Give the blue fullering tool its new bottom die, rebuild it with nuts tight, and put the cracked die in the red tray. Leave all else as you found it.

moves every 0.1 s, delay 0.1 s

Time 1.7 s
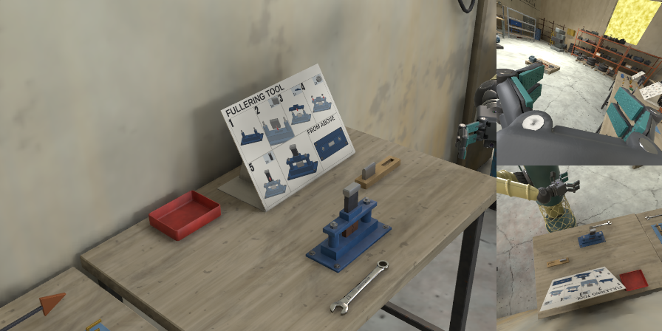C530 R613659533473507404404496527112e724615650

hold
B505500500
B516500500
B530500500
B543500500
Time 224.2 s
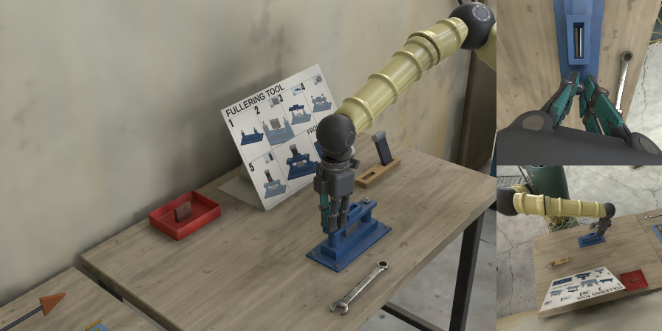C530 R536717561500600500541500409012e626626633

R499500500500525500500
R499500500500526500500e503489490
R499500500500526500500
R499500500500525500500
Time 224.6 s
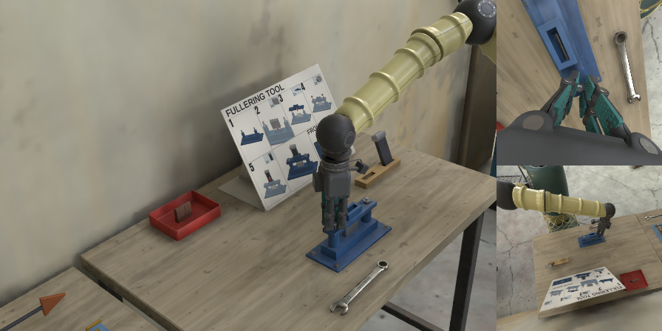C530 R536717561500600500505500400012e627621628

R499500500501525500500e503489489
R499500500501526500500
R499500500501526501500
R499500500500525501500e504489487
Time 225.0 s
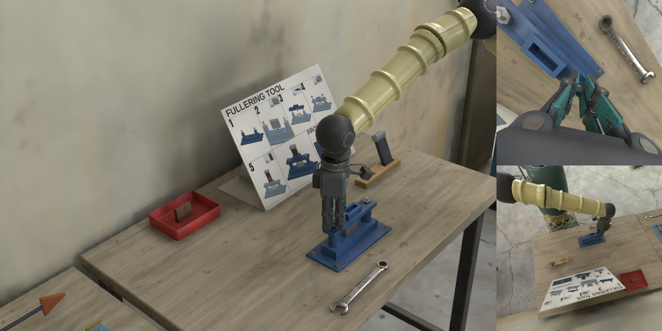C530 R536717561500600500472500404012e628618625

R499500500500525500500
R499500500500526500500e503490487
R499500500501526500500
R499500500501525500500
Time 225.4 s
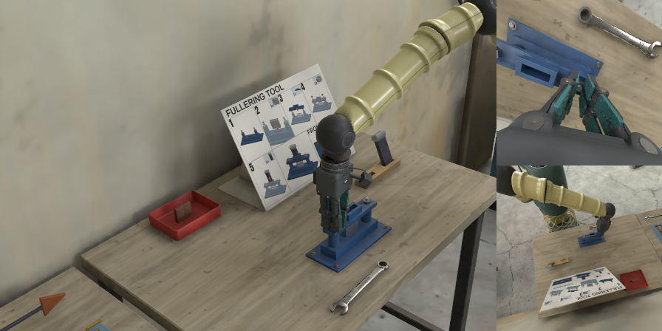C530 R536717560500600500434500424012e630612618

R499500500500525501500e504489485
R499500500500526501500
R499500500500525500500
R499500500501519500500e502493488
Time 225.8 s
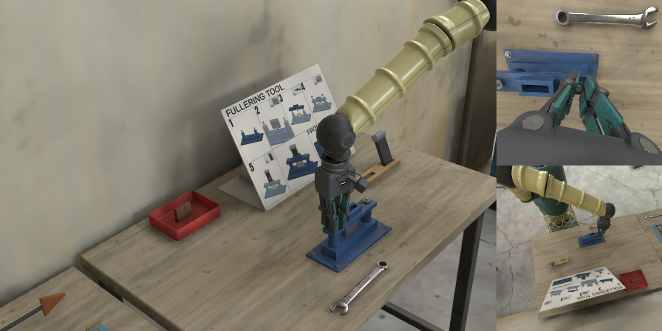C530 R536717560500600500414500449013e631608613

R500500500500496500500
hold
hold
hold
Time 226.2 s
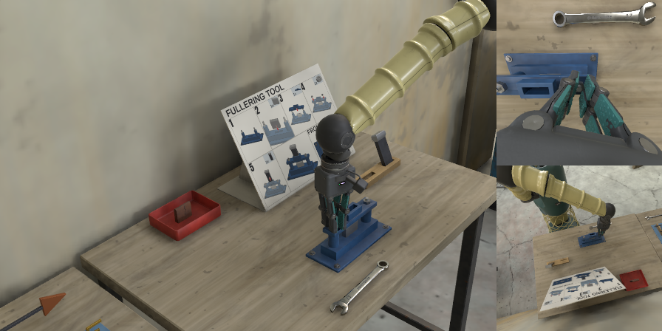C530 R536717560500600499413500450013e631608612

hold
R500500500500500500514
hold
hold
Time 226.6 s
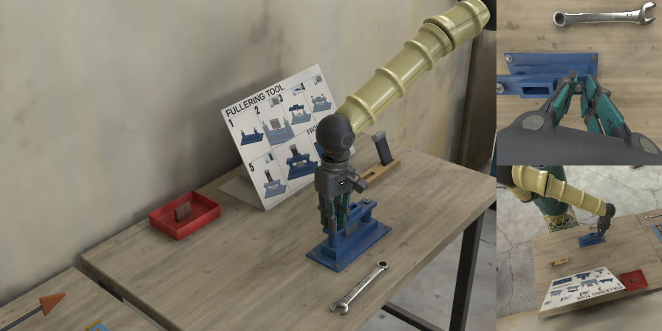C530 R536717561500600499413500450026e631608613

R500500499
R500498499
R500488500
R500478500
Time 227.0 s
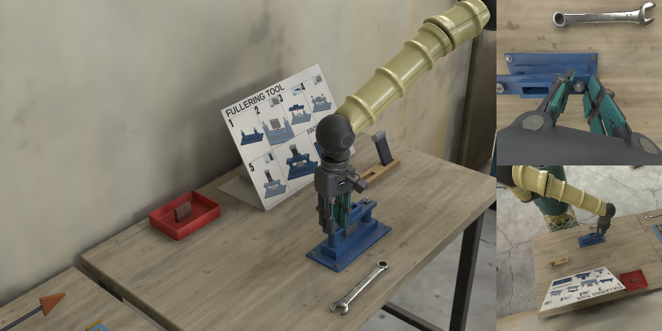C530 R535716561500600499413500450027e632607612

R500474499
R501477499
R500487500
hold
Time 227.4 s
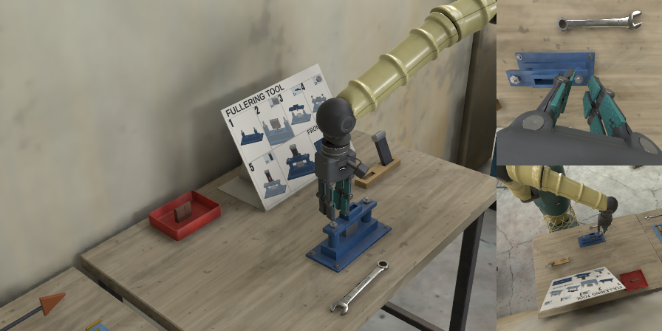C530 R536706560500600499413500450027e635604612

hold
R500500500
hold
hold
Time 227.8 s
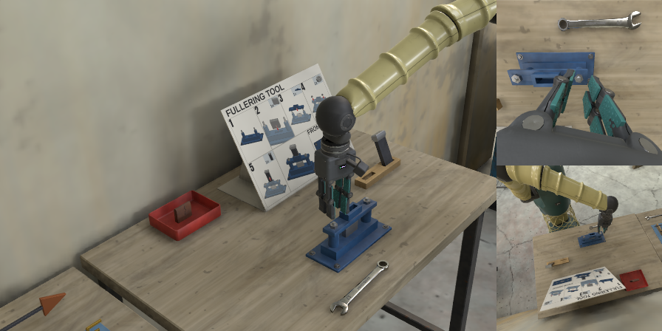C530 R536706560500600499413500450027e635604612

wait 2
R504499494500491500509
R507499486500481500500e498505507
R511500478500471500500e496508509
R514501473500463500500e494509509
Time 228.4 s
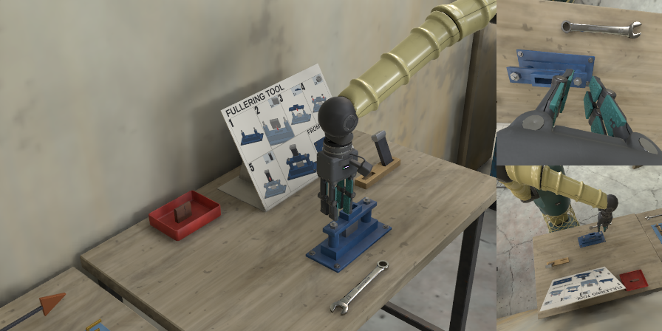C530 R538706556500600499424500435036e634606614

R515500470501459501500e493510508
R515500470500458500500
R515501471500458500500
R514503473500458500500e489514507
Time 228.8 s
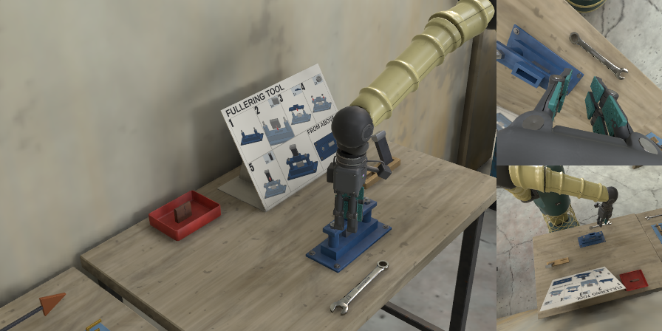C530 R544706544500600500476500403036e631610616

R513507476500458500500e485519509
R509513481500458500500e484522509
R506518487500459500500e484524510
R505521491500462500500e484525511
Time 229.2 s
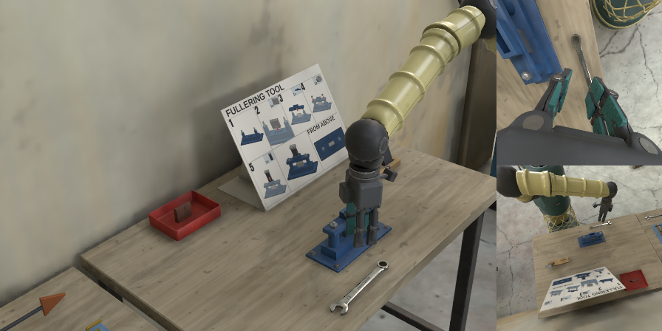C530 R548710534499600501539501408036e624619620

R502519496500470500500
R501515499500479500500
R500508499500489500500
hold
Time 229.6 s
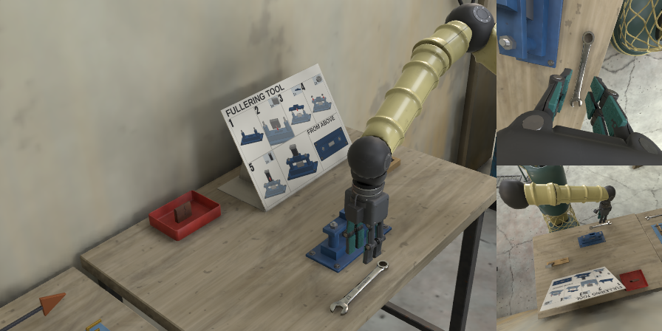C530 R549718533499600501572501430036e620625623

hold
hold
R501509500
R501520499500499500500e494510502
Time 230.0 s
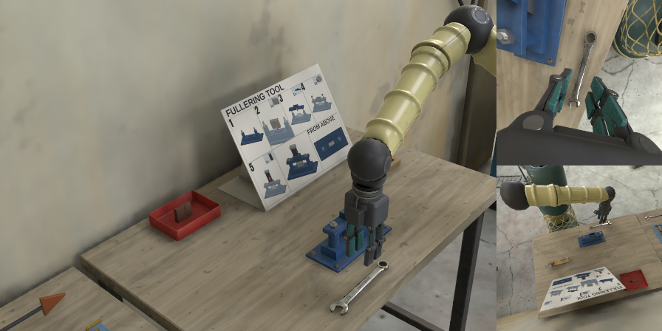C530 R549719533499600500572501431036e620626623

R501529499500498500500
R501532499500498499500
R501529499500498500500
R501524499e493512501
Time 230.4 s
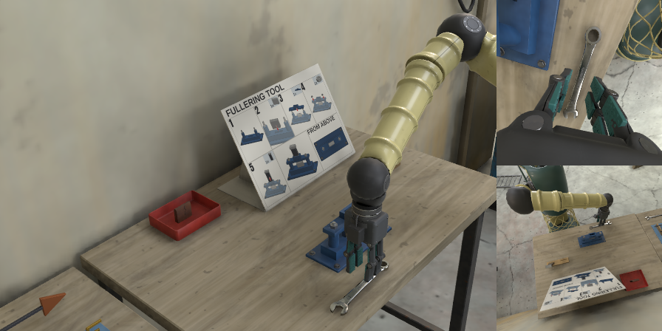C530 R550731532500600500574500433036e617630622

R501520500
R500515500
R500508499
R501504499
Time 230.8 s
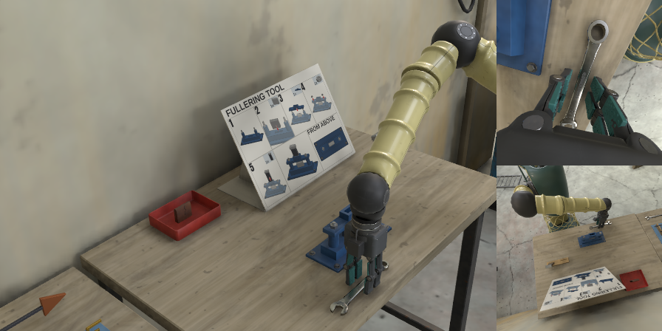C530 R550739532500600501575501433036e614634622

hold
hold
R500499500500500500471
hold
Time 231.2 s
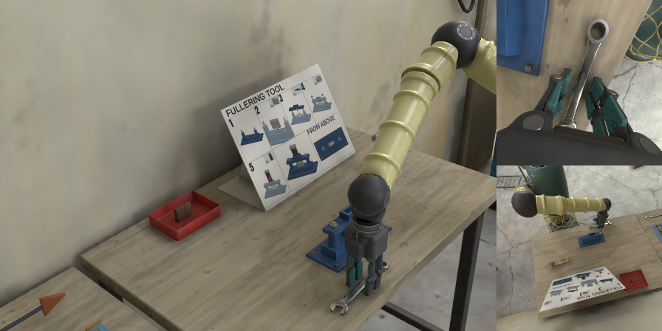C530 R550739532500600501575501433031e614634622

R500500500
hold
hold
hold
R500488500
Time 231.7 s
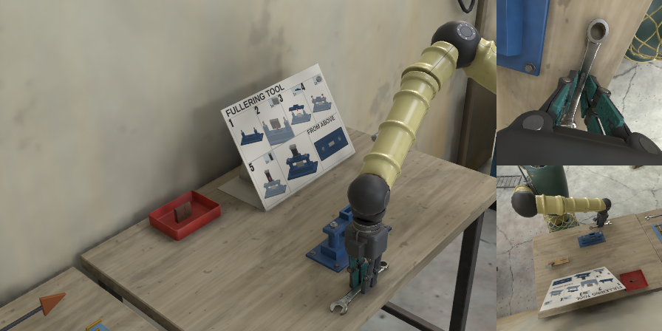C530 R550739532500600501575501433017e614634622

R500474500500499500500
R500459500500497500500e511487506
R501451501500496500500e513486507
R502449507500495500500e516484510
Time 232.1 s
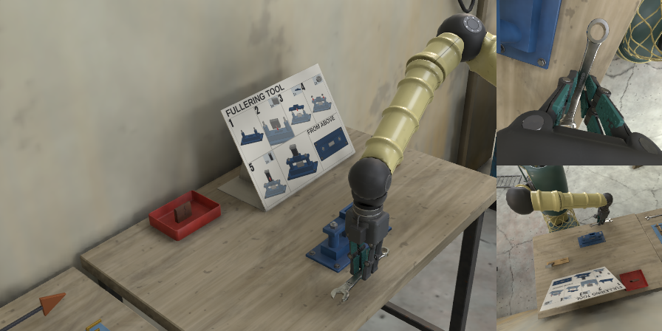C530 R550726532499600500577501436017e617630623

R503450516500494500500e519484516
R506461530500494499500e522490526
R508476543500494499500e525496535
R510489551500494500500e527501540
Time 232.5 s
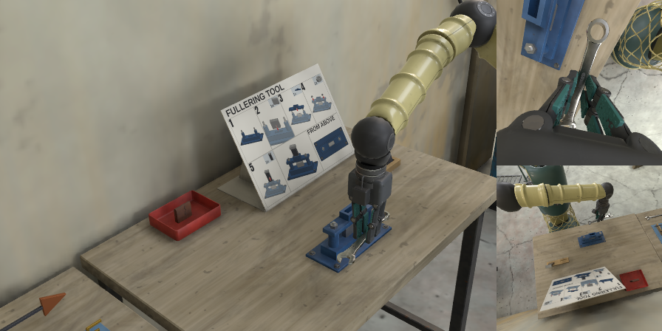C530 R553707544500600500582500443017e628624634

R511496553500495500500e527504541
R510499553500495500500e527507540
R510500553500495499500e528508539
R511500554501495499500e529509537
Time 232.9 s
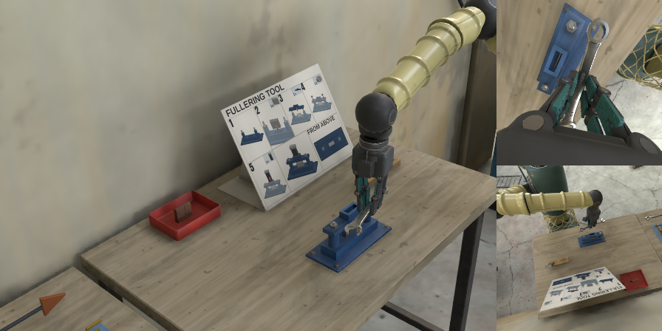C530 R557706564499600500586500449017e638626648

R511499554501495500500e530510535
R510499554501496500500e531511534
R511500553500496500500e531511532
R510500553500495500500e531511530
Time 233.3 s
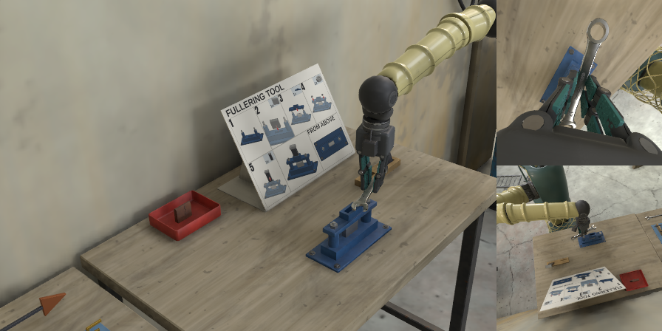C530 R563706591499600500590500456017e655632667

R510499553501495500500e531512528
R510501552501495500500e530513525
R510504547501496500500e527513522
R506511530
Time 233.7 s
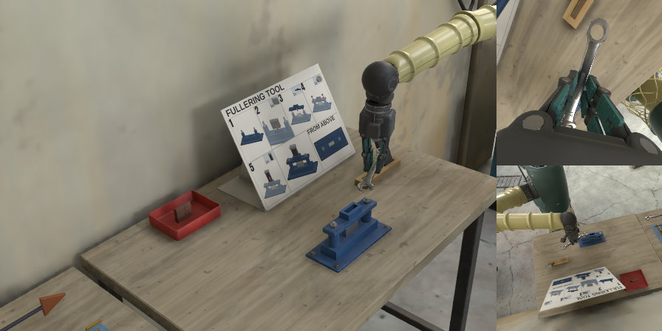C530 R568707613499600500593501463017e668637678

R502517512500499499500
R500513501
R500505499
hold
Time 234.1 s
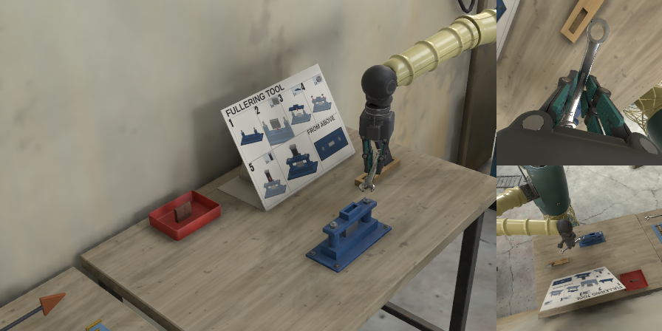C530 R568712616500600500593500464017e669640680

R500499499500500501500
hold
hold
R500504500
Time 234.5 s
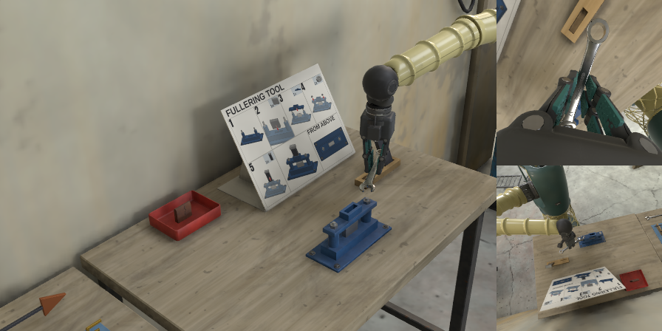C530 R568712616499600500593500464017e669640680

R500510500
R500511499
R500509499
R500505499
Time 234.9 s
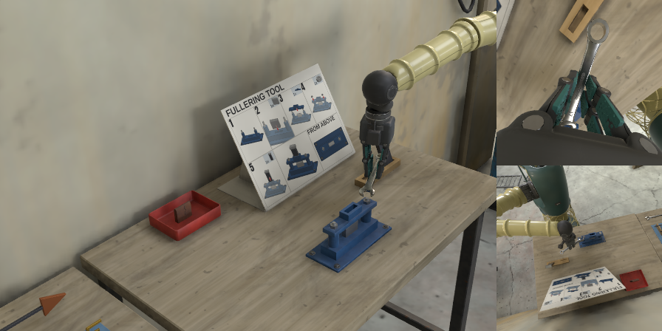C530 R568716616500600500593500464017e668641680

R500502500e499504501
R500500500
hold
hold
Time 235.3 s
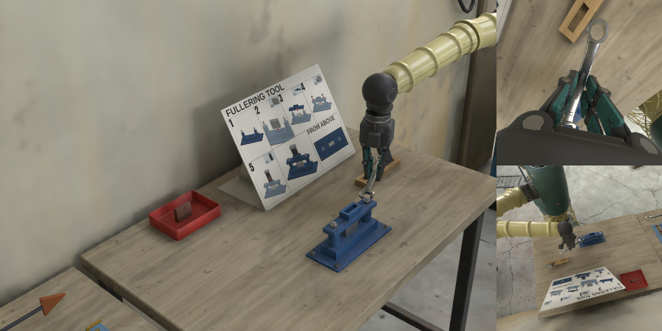C530 R568717616500600500593500464017e668642681

hold
hold
hold
R499500499
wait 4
R500499497
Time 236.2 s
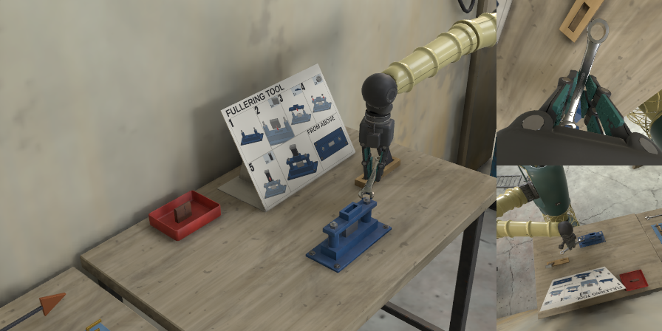C530 R568717616499600500593500464017e668642681

R500499495
R500499494
R500499494
R500500494
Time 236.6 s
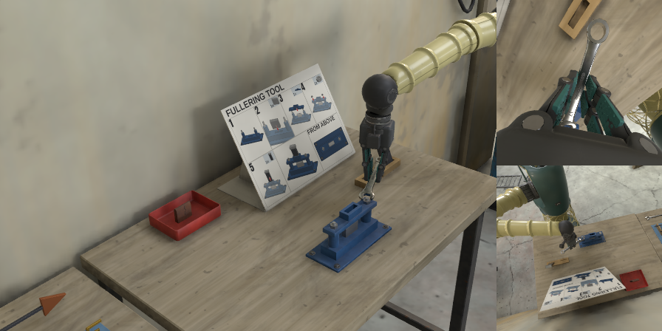C530 R568717614499600500593501463017e667641680

R500500494
R500499495
R500499495
R500499495
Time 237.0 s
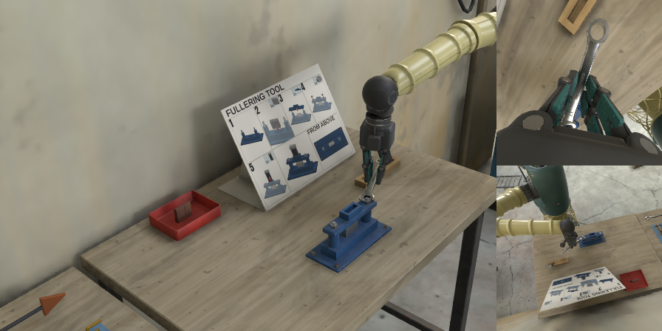C530 R568717612499600500593501463017e666641679

R500499495
R500499495
R500499495
hold
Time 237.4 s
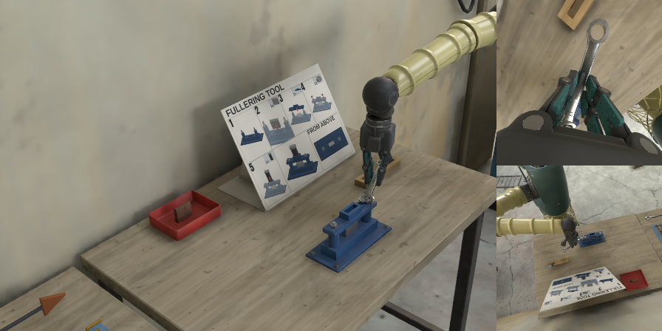C530 R567717610499600500593501463017e665640678

hold
R502500498500501500500
R504500497500504500500e501501501
R509499495500510499500e504498501
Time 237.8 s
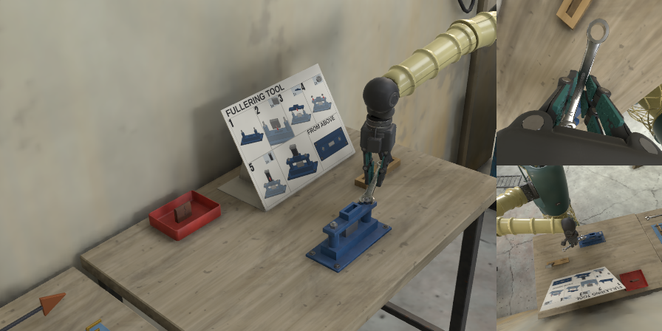C530 R568717609499600500592501461017e665640678

R513499493499515499500e506494500
R516499491499518499500e507492499
R516499489499519499500e507492499
R516500488499518499500e506492498
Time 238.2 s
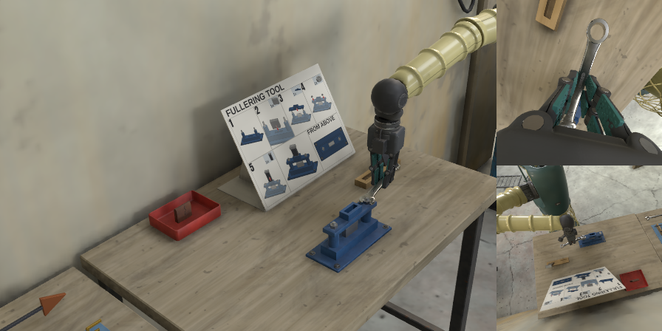C530 R574717606499600501579501439017e668636677

R515499486499519499500e505491497
R515499485499519499500
R514500484499518499500
R513500483498519499500
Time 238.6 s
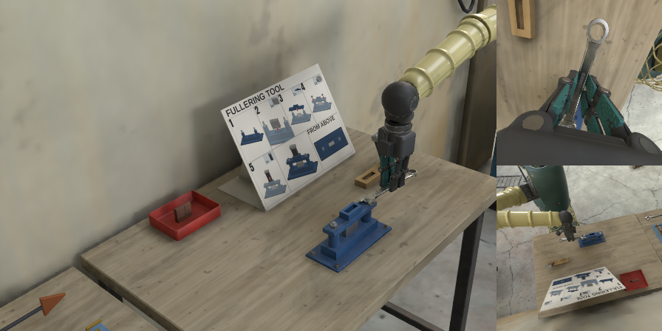C530 R578717602499600501562502422017e669633676

R512499481498519499500e499490493
R511499480498519499500e498491493
R510499480498519499500e497490491
R508499479498519499500e496489490
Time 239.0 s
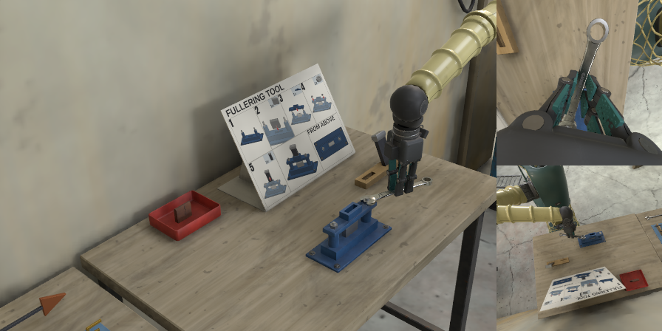C530 R582717595499600501535502406017e669626671

R507499478498519500500e495488488
R506500477498519500500e494488487
R505499476498519500500e494488486
R503499476498519499500e492489485
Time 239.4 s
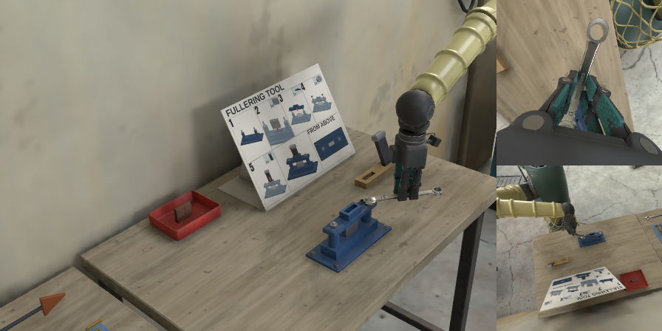C530 R584717588499600502508502400017e666620665

R501499476497519500500e492489485
R500499475497519500500e491488483
R498499474497520500500e490489483
R496499474497520500500e490490482
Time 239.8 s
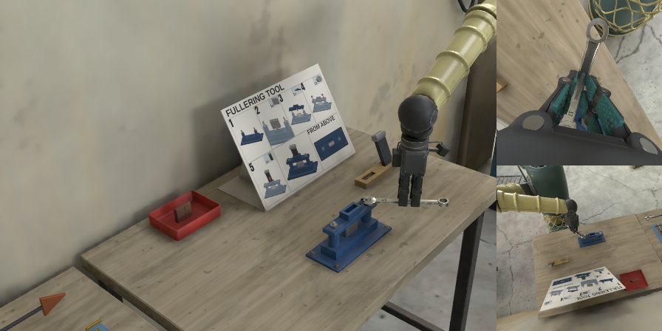C530 R584717581500600502480502402017e663614658

R495499474497520500500e490490482
R493499475497519500500e489491482
R491499475497520501500e489490481
R489499475497520501500e489491480
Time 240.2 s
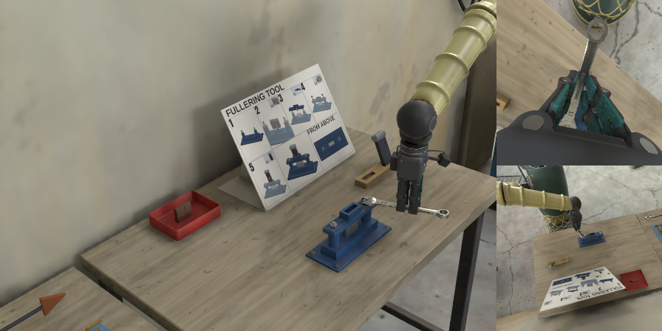C530 R582717574501600503454503411017e659609649

R488499476497520501500e490492480
R488499479497517502500e491494483
R488500481497514502500e492495486
R489499483497512502500e494496489
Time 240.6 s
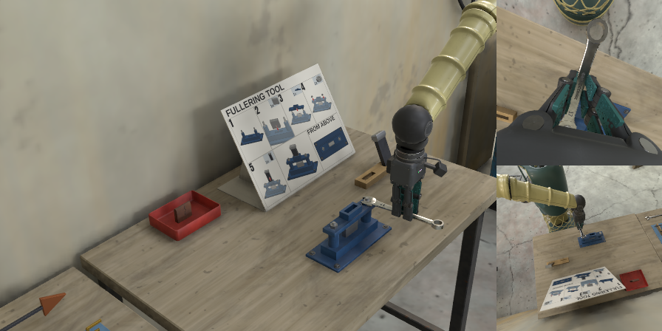C530 R579717570501600503436503423017e656606643

R490499485497510502500
R492499487
R493499489
hold
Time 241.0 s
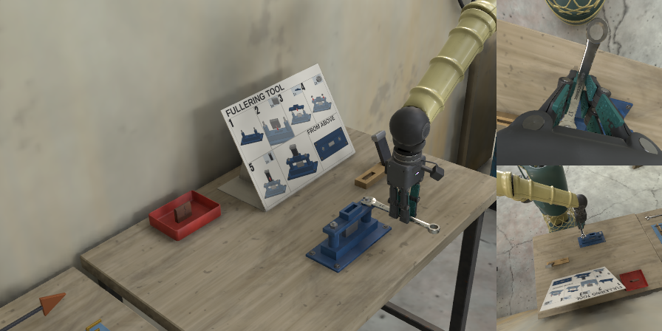C530 R578717568502600503430503429017e654604639

hold
R495499491497501502500
R496499493497500502500
R498499494497498502500
R499499496497497502500
R500499497498496501500
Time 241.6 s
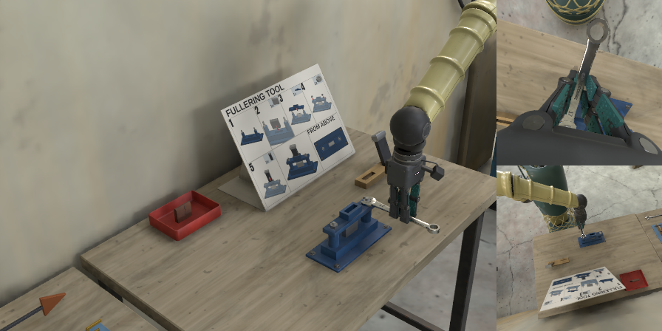C530 R578717568501600502431502428017e655604640

R501499498498495501500
R502499499498494501500
R503499500499494500500
R503499499499495500500
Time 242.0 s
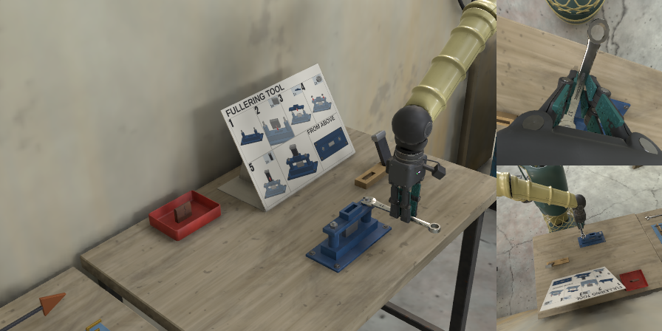C530 R579717569500600500434500425017e657605642

R504500498
R507500496500497500500e502502504
R510499495e503500502
R513499493e505497501
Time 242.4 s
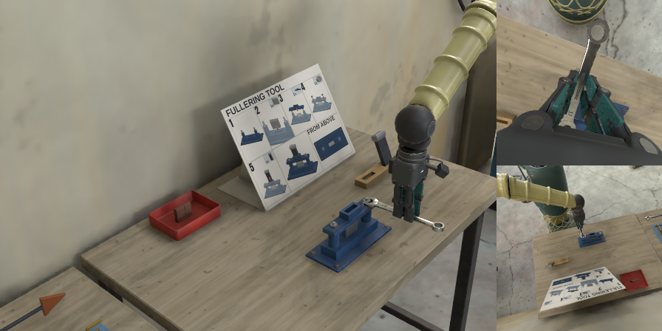C530 R581717568500600501436500424017e658605643

R513499493
R509500495
hold
hold
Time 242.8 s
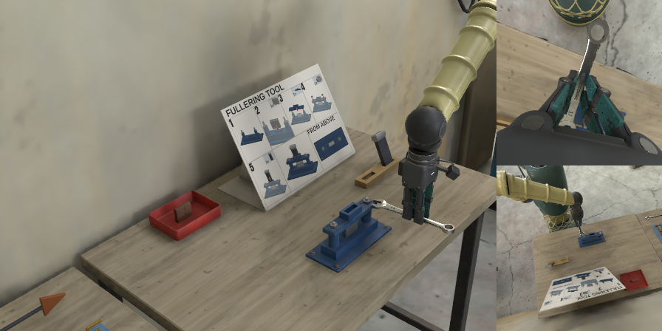C530 R585717566500600500437500423017e659604643

hold
R500487500
R497475497e509495500
R487473485500501500500e497495490
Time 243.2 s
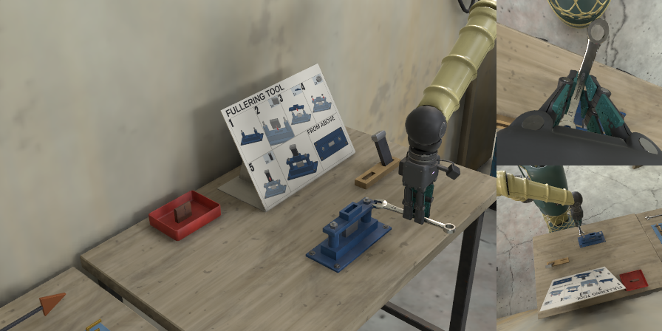C530 R585714566500600500437500423017e661603643

R475479472e481495477
R466489463e469498467
R463496459500501500500e464502464
R463500460e463505464
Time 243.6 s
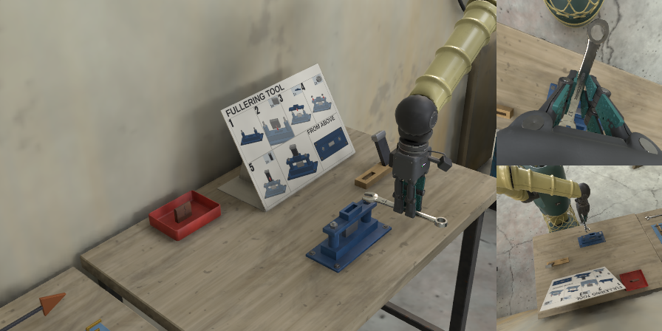C530 R574706554501600501436501423017e649602631

R466504463e467507467
R479512476e477508478
R491518489e486507489
R498513498e494503498
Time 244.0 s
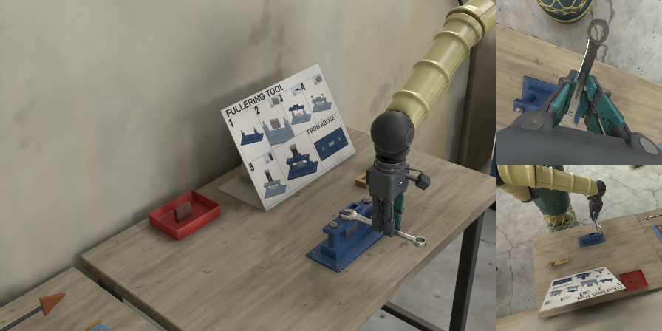C530 R562709542501600501435501424017e639605621

Re498501500
R500500500
hold
hold
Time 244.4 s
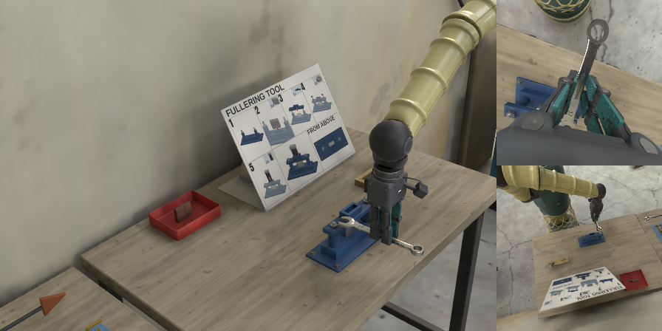C530 R561712541500600500435500424017e638606620

hold
R500505500
R500510501
R499511501
R499508501
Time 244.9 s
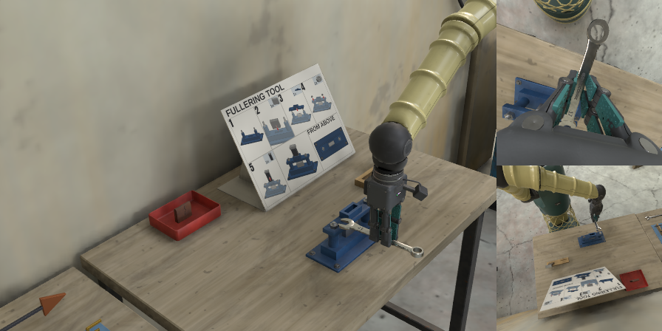C530 R561715541500600500435500424017e636607620

R500505500500501501500
hold
R500500500
hold
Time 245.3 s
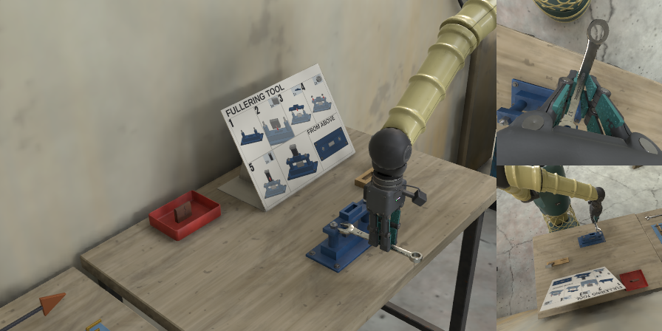C530 R561717541499600500435500424017e636607620

hold
hold
R500499500
R498499501
R496499502
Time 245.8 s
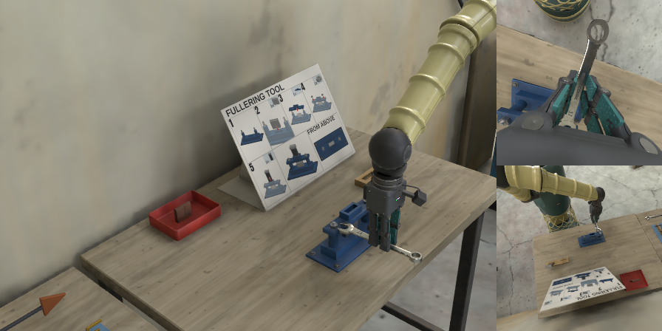C530 R561717542499600500435500424017e636607620

R495500502e496505503
R495500502
R495499502
R495499502
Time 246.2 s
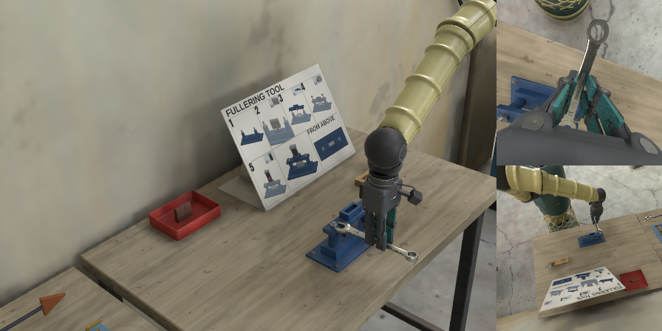C530 R559717543500600500435500424017e635608621

R496500501
R496500501
R496499501
R496499502500499500500
